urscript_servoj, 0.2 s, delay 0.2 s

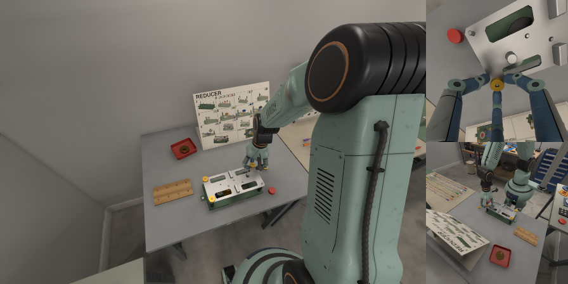R joints 7 26 119 0 31 -52, 416 -50 87, -1 0 -100, 71 71 -1, 30, tips 0 -23 147, 20 12 147, -19 12 146. Torso joints 316. Base. Camera 45 197 715, 65 -11 -76, -17 -99 0
servoj([0.1139, 0.4526, 2.0801, 0.0080, 0.5350, -0.9046])
rq_move(201)
set_thumb([0.000, -0.023, 0.147])
set_index([0.020, 0.012, 0.147])
set_middle([-0.019, 0.012, 0.146])
set_torso([0.316])
set_base([0.000, 0.000, 0.0000])

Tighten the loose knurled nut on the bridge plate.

servoj([0.1137, 0.4502, 2.0852, 0.0067, 0.5259, -1.8680])
